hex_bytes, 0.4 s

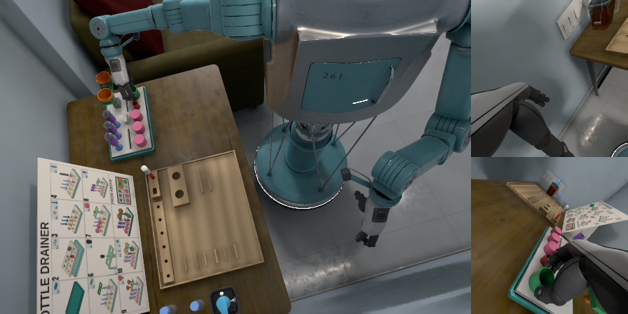R -439 907 655, 0 100 -1, 11 -1 -99, 33, tips 15 21 125, 24 70 125, 6 70 125. L 266 835 175, 0 96 28, -1 -28 96, 96, tips 15 12 123, 21 -106 124, 4 -106 125. Base. Camera 1717, -7 92 39, 100 7 0

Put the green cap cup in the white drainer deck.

7FE8078098008008009B180377B81680185580880084F80C800800800800800800000800800800800800800800800800800800800
